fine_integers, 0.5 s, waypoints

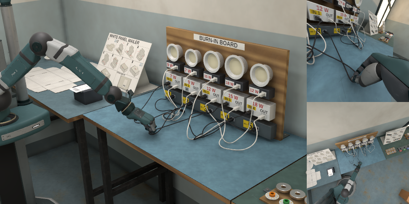R 582 417 14, -5 40 -91, 99 13 0, 0, tips 17 40 124, 17 55 125, 7 44 75. Base. Camera 1732 -695 802, -66 65 -38, 72 70 -5
58246,41695,1390,-18462,-21077,-3983,0,1703,4006,12372,1655,5454,12510,650,4385,7453,0,0,0

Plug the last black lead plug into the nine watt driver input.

59211,39843,1190,-18756,-20856,-4043,0,1008,3550,12420,1525,5700,12567,649,4379,7406,0,0,3
